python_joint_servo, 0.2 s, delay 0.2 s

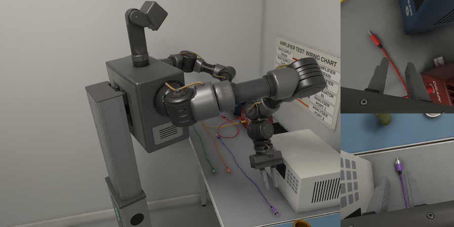R joints 102 28 -143 129 -73 -9 111, 344 -387 106, -13 -45 -88, -96 28 0, 26. L joints 83 15 -105 70 -75 -29 8, 657 232 81, 35 30 -88, 66 -75 0, 29. Torso joints 838. Base. Camera -292 -930 836, 38 81 -45, 88 -47 -11
right.servo_j([1.784, 0.493, -2.489, 2.257, -1.266, -0.162, 1.944])
right.gripper.move(0.026)
left.servo_j([1.443, 0.265, -1.837, 1.226, -1.309, -0.499, 0.138])
left.gripper.move(0.029)
torso.move(0.838)
base.move(0.000, 0.000, 0.000)

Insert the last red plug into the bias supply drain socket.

right.servo_j([1.785, 0.493, -2.488, 2.259, -1.266, -0.160, 1.946])
left.servo_j([1.487, 0.079, -2.099, 0.857, -1.357, -0.142, 0.554])
